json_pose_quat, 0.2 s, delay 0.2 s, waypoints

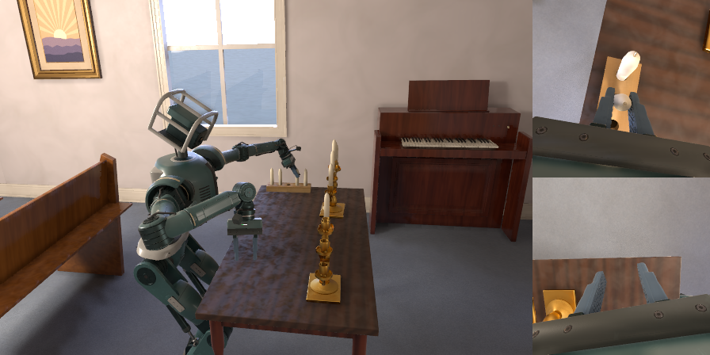R 367 -390 232, 5 -30 -95, -98 -19 1, 47. L 410 770 98, 50 -1 -87, -1 -100 0, 21. Base. Camera 661 -1538 930, -18 92 -34, 98 18 -3
{"right": {"position": [0.367, -0.390, 0.232], "rotation": [0.101, 0.763, -0.628, 0.116], "gripper": 0.047}, "left": {"position": [0.410, 0.770, 0.098], "rotation": [0.002, 0.966, -0.002, 0.257], "gripper": 0.021}, "base": [0.000, 0.000, 0.000]}

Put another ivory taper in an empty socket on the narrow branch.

{"right": {"position": [0.367, -0.389, 0.232], "rotation": [0.101, 0.762, -0.630, 0.114]}, "left": {"position": [0.410, 0.770, 0.103], "rotation": [0.002, 0.967, -0.003, 0.256], "gripper": 0.000}}
